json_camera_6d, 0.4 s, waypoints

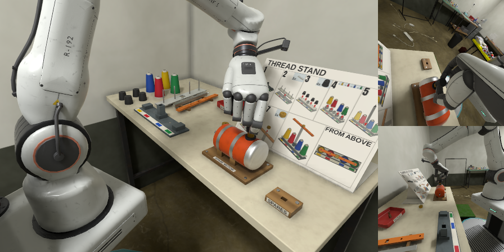R 169 9 623, 3 88 46, -11 47 -88, 11, tips 25 43 154, 25 86 156, 9 64 89, -15 61 79, -31 60 72. Base. Camera 431, -1 -89 -46
{"arm": {"position": [0.169, 0.009, 0.623], "rotation": [0.993, 0.025, -0.117, -0.115, 0.465, -0.878], "gripper": 0.011, "thumb": [0.025, 0.043, 0.154], "index": [0.025, 0.086, 0.156], "middle": [0.009, 0.064, 0.089], "ring": [-0.015, 0.061, 0.079], "little": [-0.031, 0.060, 0.072]}, "base": [0.000, 0.000, 0.000]}

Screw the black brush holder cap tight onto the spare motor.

{"arm": {"position": [0.170, 0.008, 0.626], "rotation": [0.585, 0.366, -0.724, -0.811, 0.291, -0.508], "gripper": 0.000, "thumb": [0.025, 0.050, 0.152], "index": [0.026, 0.079, 0.153], "middle": [0.009, 0.064, 0.089], "ring": [-0.015, 0.062, 0.079], "little": [-0.031, 0.059, 0.072]}, "base": [0.000, 0.000, 0.000]}
